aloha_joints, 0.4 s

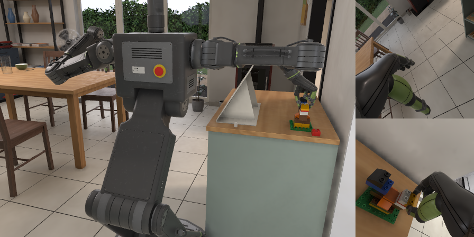R joints 79 96 -88 115 51 -93 107, 324 -566 925, 0 -2 -100, 6 -100 2, 14, tips 16 27 124, 15 67 125, 6 45 63, -10 43 56, -22 42 51. L joints -3 69 34 118 72 -90 16, 386 446 1028, 0 0 -100, -100 0 0, 96, tips 15 12 123, 21 -106 124, 4 -106 125, -13 -107 122, -28 -104 102. Torso joints 400. Base. Camera -1017 -465 1265, 89 33 -31, 35 -94 0
[-0.056, 1.203, 0.588, 2.065, 1.258, -1.578, 0.271, 1.00, 0.015, 0.012, 0.123, 0.021, -0.106, 0.124, 0.004, -0.106, 0.125, -0.013, -0.107, 0.122, -0.028, -0.104, 0.102, 1.382, 1.681, -1.539, 2.012, 0.892, -1.623, 1.875, 0.14, 0.016, 0.027, 0.124, 0.015, 0.067, 0.125, 0.006, 0.045, 0.063, -0.010, 0.043, 0.056, -0.022, 0.042, 0.051, 0.400, 0.000, 0.000, 0.000]

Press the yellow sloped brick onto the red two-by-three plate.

[-0.052, 1.209, 0.581, 2.068, 1.260, -1.576, 0.278, 1.00, 0.015, 0.012, 0.123, 0.021, -0.106, 0.124, 0.004, -0.106, 0.125, -0.013, -0.107, 0.122, -0.028, -0.104, 0.102, 1.360, 1.678, -1.564, 2.006, 0.885, -1.593, 1.893, 0.00, 0.020, 0.064, 0.108, 0.022, 0.029, 0.107, 0.006, 0.045, 0.063, -0.011, 0.043, 0.055, -0.022, 0.042, 0.050, 0.400, 0.000, 0.000, 0.000]
